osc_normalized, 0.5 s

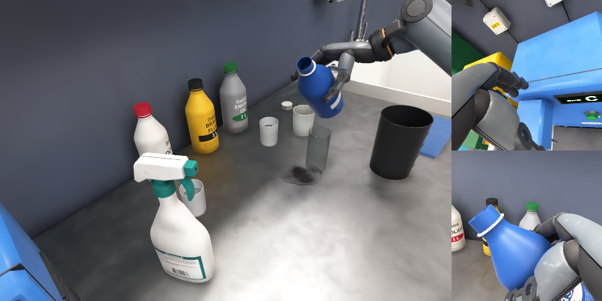R 358 -771 206, 52 28 -81, 70 -68 21, 73, tips 18 7 123, 29 102 125, 6 91 125, -17 93 121. L 600 -92 337, 0 0 -100, -100 0 0, 96, tips 17 13 122, 29 -106 123, 6 -107 125, -18 -107 121. Camera 402 -146 492, 23 -77 -60, -97 -22 -9

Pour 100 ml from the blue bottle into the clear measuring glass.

[-0.361, -0.235, -0.407, -0.199, 0.097, -0.028, -0.21, 0.000, 0.000, 0.000, 0.000, 0.000, 0.000, 0.000, 0.000, 0.000, 0.000, 0.000, 0.000, 0.000, 0.000, 0.000, 0.000, 0.000, 0.000, -1.00, 0.000, 0.000, 0.000, 0.000, 0.000, 0.000, 0.000, 0.000, 0.000, 0.000, 0.000, 0.000]
